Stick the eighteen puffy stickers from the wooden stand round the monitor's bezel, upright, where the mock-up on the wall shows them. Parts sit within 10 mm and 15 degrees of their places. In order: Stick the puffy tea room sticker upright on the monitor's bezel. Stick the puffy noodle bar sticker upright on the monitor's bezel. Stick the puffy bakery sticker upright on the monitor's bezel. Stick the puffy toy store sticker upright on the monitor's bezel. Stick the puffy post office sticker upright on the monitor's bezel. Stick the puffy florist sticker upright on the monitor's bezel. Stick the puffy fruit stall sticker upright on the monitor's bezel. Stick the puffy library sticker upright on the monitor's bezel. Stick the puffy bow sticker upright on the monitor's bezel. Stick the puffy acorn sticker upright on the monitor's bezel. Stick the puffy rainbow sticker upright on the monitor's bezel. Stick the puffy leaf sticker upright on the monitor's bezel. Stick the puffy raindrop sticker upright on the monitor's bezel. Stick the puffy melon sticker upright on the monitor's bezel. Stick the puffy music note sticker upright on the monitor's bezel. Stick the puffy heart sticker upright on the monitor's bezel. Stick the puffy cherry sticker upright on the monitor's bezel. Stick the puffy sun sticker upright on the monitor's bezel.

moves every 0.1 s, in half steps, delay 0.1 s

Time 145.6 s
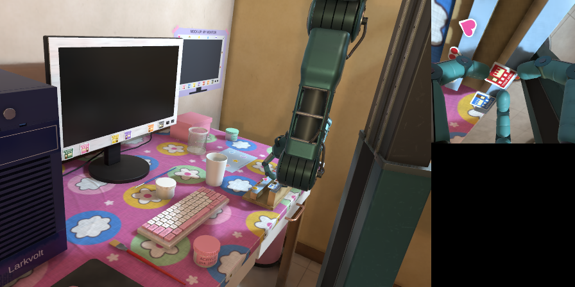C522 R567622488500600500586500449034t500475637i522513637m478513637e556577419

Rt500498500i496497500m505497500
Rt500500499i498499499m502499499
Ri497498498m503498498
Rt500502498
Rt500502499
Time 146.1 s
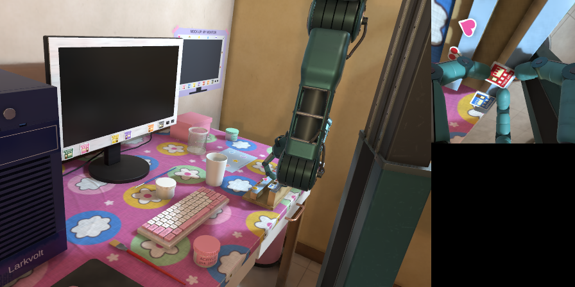C522 R567622488500600500586500449033t500474637i521512637m479512637e556577419

hold
hold
R500496500
R500490500502498500500
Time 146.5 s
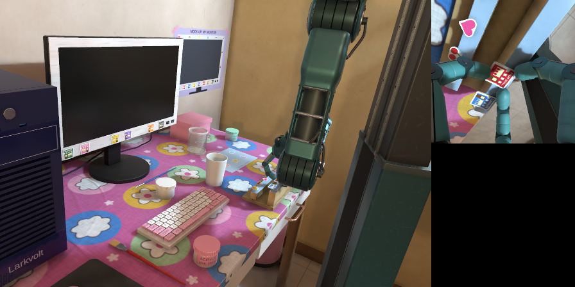C522 R567621488500600500586500449033t500474637i521512637m479512637e556577419

R495470503507490497500
R487452506514482492500
R471444515525470488500
R457444523531458485500
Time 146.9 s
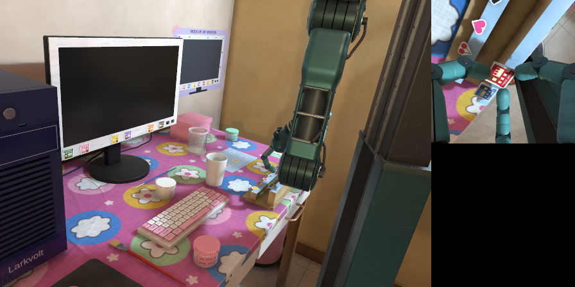C522 R564612490505599511592500461033t500474637i521512637m479512637e557577417

R441456532533452486500
R430468538535450488500
R424474539537450489500
R422478538537450489500
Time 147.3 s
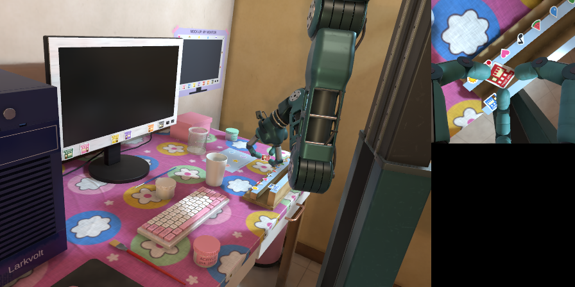C522 R549604498506592539600495497033t500474637i521512637m479512637e564577415

R418478536537450489500
R417478533539452489500
R415480531539452487500
R414482527539452487500
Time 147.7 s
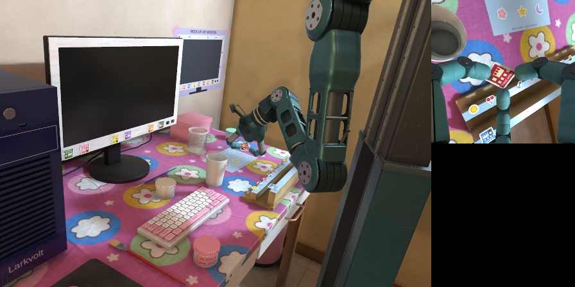C522 R531599506496577564594481530033t500474637i521512637m479512637e571577418

R412484524539454487500
R409484522541456487500
R407484519541456485500
R407486517541458485500
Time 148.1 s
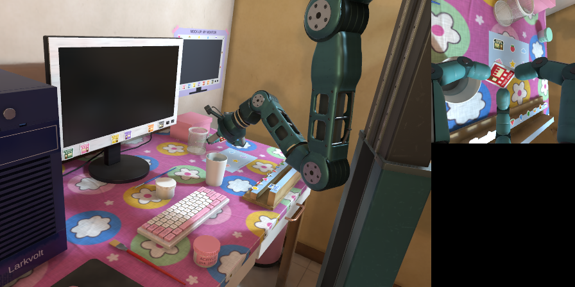C522 R511595512479556580576458549033t500474637i521512637m479512637e573578424

R406486515543458486500
R406486513544460484500
R404488511544460484500
R405488509544460484500
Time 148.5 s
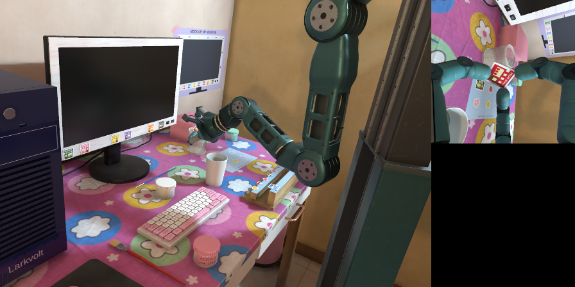C522 R489591515459532585554433551033t500474637i521512637m479512637e569579432

R403490506544462482500
R404494504544464482500
R409502499546462480500
R415510496547462478500
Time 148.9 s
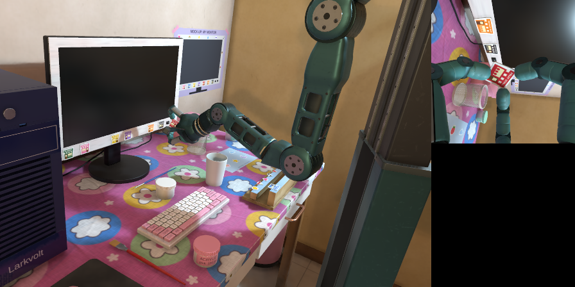C522 R468590516438511578530412536033t500474637i521512637m479512637e561579439

R422520494545464478500
R428528493542466479500
R438532497536470480500
R446532504528476483500
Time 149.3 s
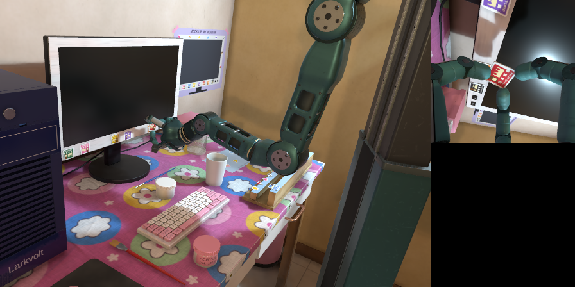C522 R451595514421499562509401510033t500474637i521512637m479512637e553579444

R457530510521482488500
R470524511514486490500
R484512507507492493500
R495502503
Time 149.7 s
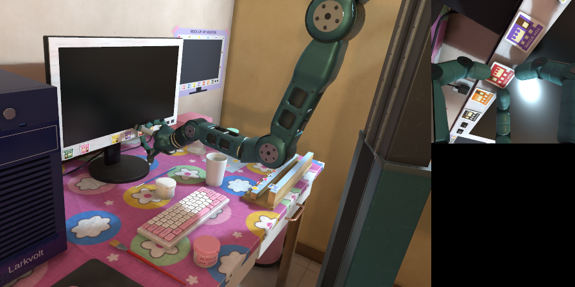C522 R444600516415499553501400499033t500474637i521512637m479512637e547577448

hold
hold
R496500501
R491500504
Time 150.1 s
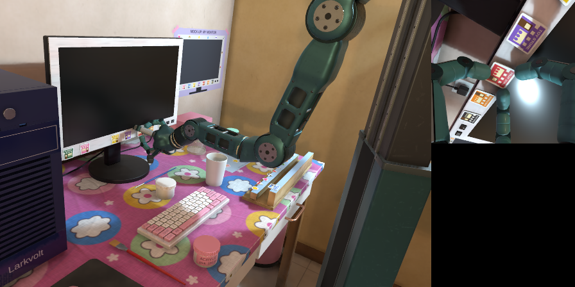C522 R444600516415499553501400499033t500474637i521512637m479512637e547577449

R493500505
hold
hold
Rt500504497i495497497m505497497
Rt500507496i491495495m508495495
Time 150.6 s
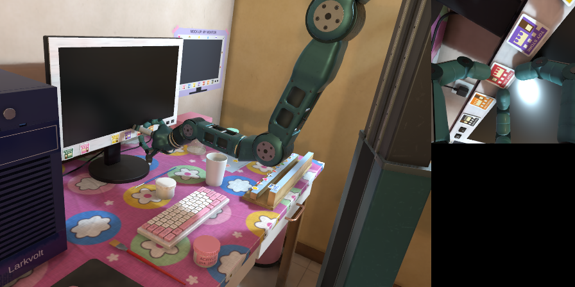C522 R443600517415499553501400499033t500474637i521512637m479512637e546577449

R498500502t500508495i489494493m510494493
R495500503
Rm510494494
R495500503
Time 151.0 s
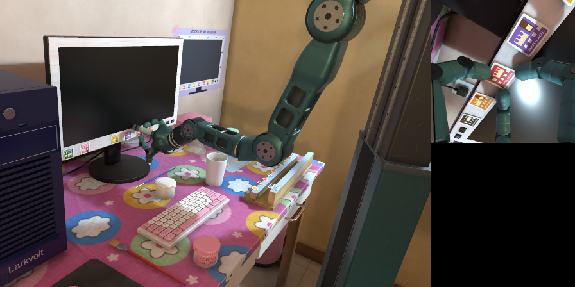C522 R443600517415499553501400499033t500474636i521512637m479512636e546577449

hold
hold
R498502502
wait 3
R500500500
hold
hold
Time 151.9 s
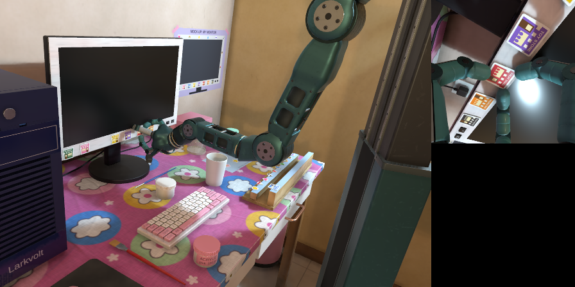C522 R443600517415499553501400499033t500474636i521512637m479512637e546577449

hold
R498500502t500506497i492496496m507496496
R496500501t500502499i498499499m502499499
R495500503t500499500i501500500m499500500
Rt500498500i501501500m499501500
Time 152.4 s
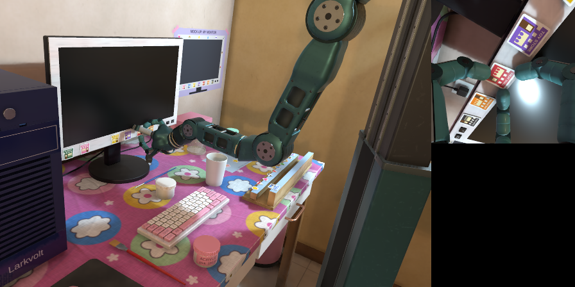C522 R443600517415499553501400499033t500474636i521512637m479512637e546577449

hold
Rt500499500
Ri502501501m498501501
R498500502
R498500500
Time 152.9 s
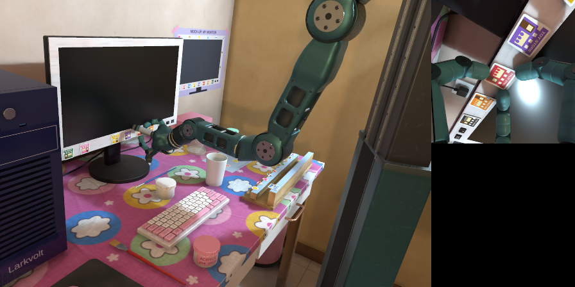C522 R443600517415499553501400499035t500473636i522513636m479512636e546577449

Ri502501501m498501501
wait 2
R502498498t500498500i504502501m496502501
R509496496498502502500
R524488490489508504500
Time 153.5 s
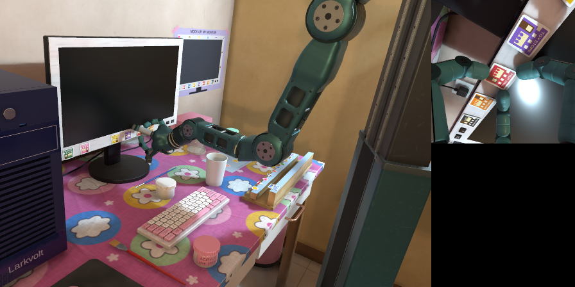C522 R443599517415499553501400499040t500472636i525514637m476514637e547577449

R539474485482516509500i500500499
R555464488471526513500i499500500
R566462494460532517500m501500500
R573466499454534520500
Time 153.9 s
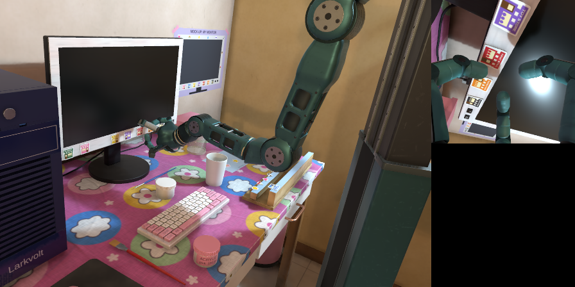C522 R453594515424503565510402516042t500471636i525515637m474515637e554579443

R575476502452536519500
R577486500450538519500
R584496497448538517500
R589504490450536515500
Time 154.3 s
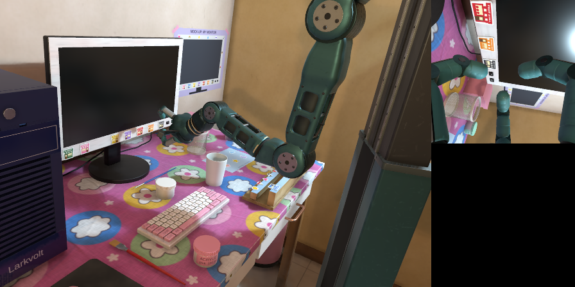C522 R470590515442521579531417545042t500471636i525515637m475514637e561579439

R592508487452538516500
R592512485452538516500
R590514484453538514500
R589514482453540512500
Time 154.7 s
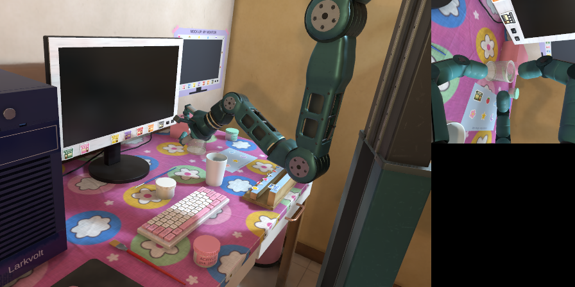C522 R491592512461546580555442560042t500471636i525515637m475514637e568579432

R587514480453540512500
R588516476455542512500
R588514476455544510500
R586514473455544510500
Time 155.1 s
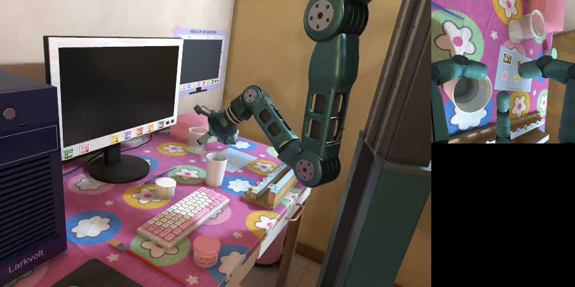C522 R511596506479569569577469555042t500471636i525515637m475514637e571579426

R585516471455544510500
R583520469456544508500
R580522466458546508500
R580524464460548509500
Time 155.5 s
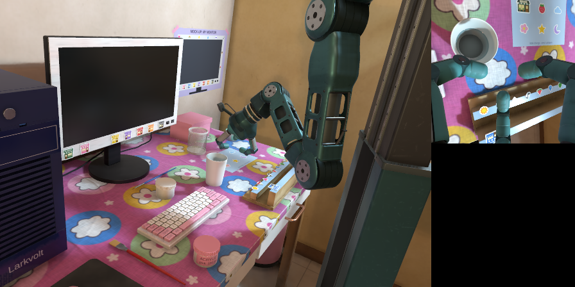C522 R530601499492588547594491534042t500471636i525515637m475514637e568578421

R578524462460550507500
R577522455462550505500
R574522451467552504500
R567524447471554503500
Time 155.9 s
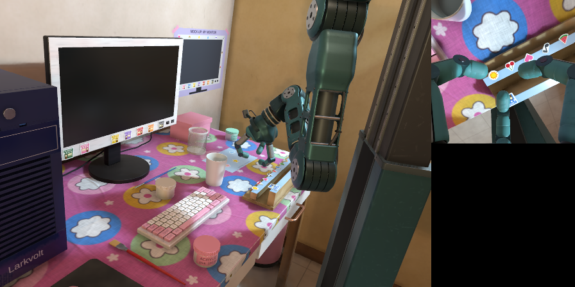C522 R547606489499598521600502497042t500471636i525515637m475514637e562577415

R556528449475552503500
R542534459481546503500
R528540471486540501500
R516540481490530500500
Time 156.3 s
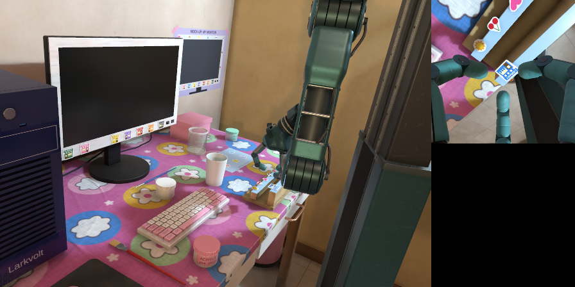C522 R558613478500600504592502461042t500471636i525515637m475514637e554574409

R508536487494522499500
R505522495
R502508498
R500500500500500500500
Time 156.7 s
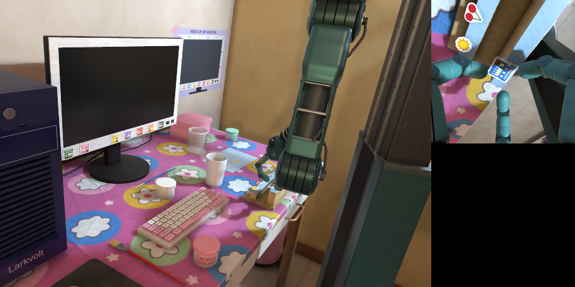C522 R560619476500600500586500449042t500471636i525515637m475514637e552573406

hold
hold
R500510502
R502518502
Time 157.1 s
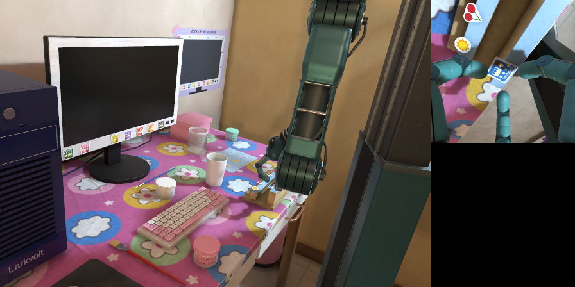C522 R560620476500600500586500449042t500471636i525515637m475514637e552573406

R502516500
R500510500
hold
hold
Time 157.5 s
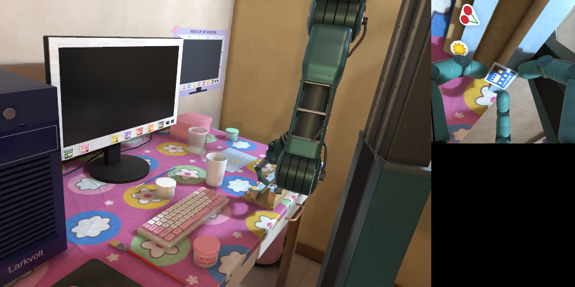C522 R560622476500600500586500449041t500471636i525514637m475514637e552573406

R500498500
R500496500
hold
R500502500
hold
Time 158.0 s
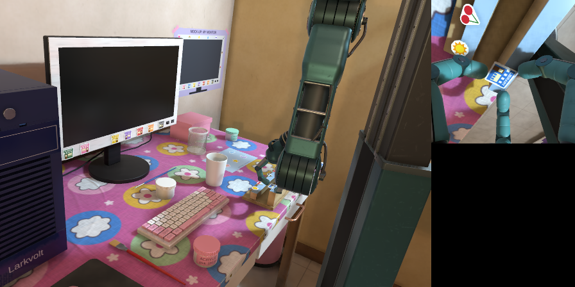C522 R560621476500600500586500449042t500471636i525515637m475514637e552573406

hold
hold
Rt500505501i495497500m505497500
hold
Rt500505500
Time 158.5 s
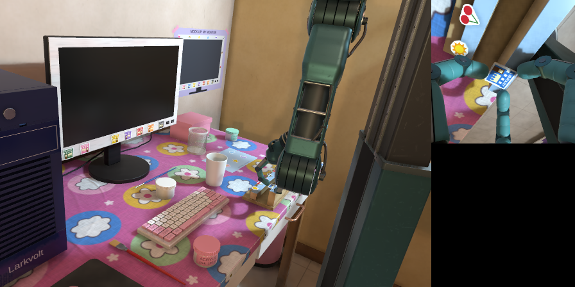C522 R560622476500600500586500449034t500474637i522513637m478512637e552573406

Rt500504500i495497500m505497500
Rt500500498i498499498m503499498
Ri497498497m503498497
hold
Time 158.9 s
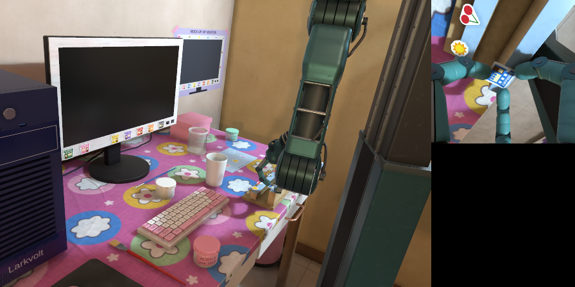C522 R560622476500600500586500449033t500474636i521512637m479512637e552573406

Ri497498498m503498498
Rt500502500
hold
hold
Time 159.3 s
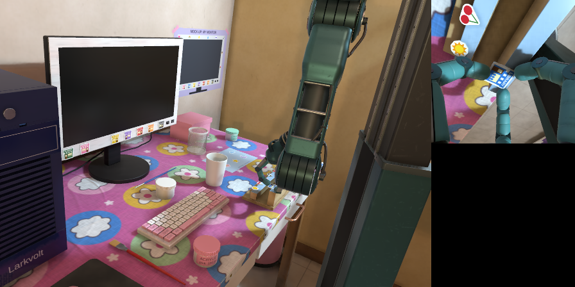C522 R560622476500600500586500449033t500474636i521512636m479512636e552573406

R500496500
R498490502
R493472507503490496500
R485456514505476495500
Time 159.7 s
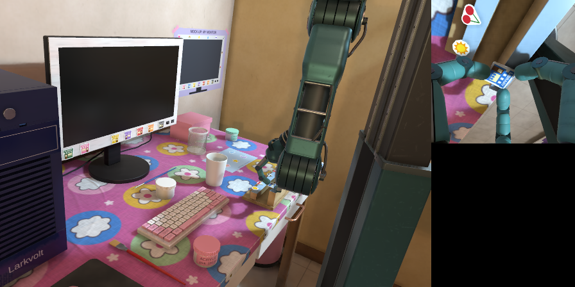C522 R559619477501600500587499451033t500474637i521512636m479512636e553573406

R471448525510464492500
R453450536514454490500
R435460543520448493500
R421470544521446496500
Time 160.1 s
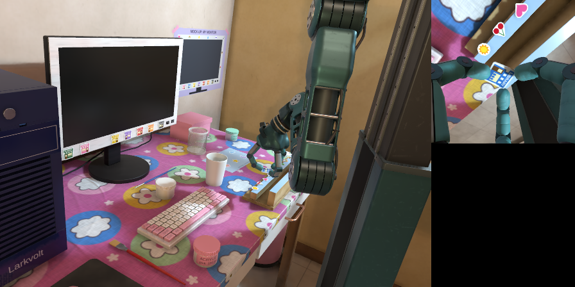C522 R550609484505599512598497482033t500474637i521512636m479512636e564576413

R411476538525448495500
R407480529527448495500
R407480521532450494500
R408480515534452492500
